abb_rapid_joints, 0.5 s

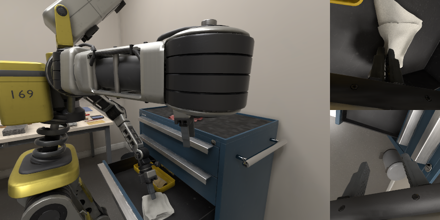R joints 85 76 -85 134 -98 86 -64, 348 -269 420, 18 1 -98, 83 54 15, 56. L joints 49 11 -114 66 -106 21 -118, 335 -43 47, 1 -50 -87, 1 -87 50, 4. Torso joints 437. Base. Camera 8 -626 614, 55 81 -20, 83 -56 0
T_ROB_R: MoveAbsJ [85.3,75.5,-84.5,133.9,-98.5,85.6,-64.4], vmax, fine, tool0;
T_ROB_R: g_MoveTo 56.4;
T_ROB_L: MoveAbsJ [48.7,11.4,-113.9,66.0,-105.6,20.8,-117.9], vmax, fine, tool0;
T_ROB_L: g_MoveTo 3.9;
Set_torso [436.8];
Set_base [0.0,0.0,0.0];

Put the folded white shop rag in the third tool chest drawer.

T_ROB_L: MoveAbsJ [41.9,15.1,-107.0,60.3,-84.3,18.0,-148.7], vmax, fine, tool0;
T_ROB_L: g_MoveTo 1.3;
Set_base [-0.2,0.0,0.0];
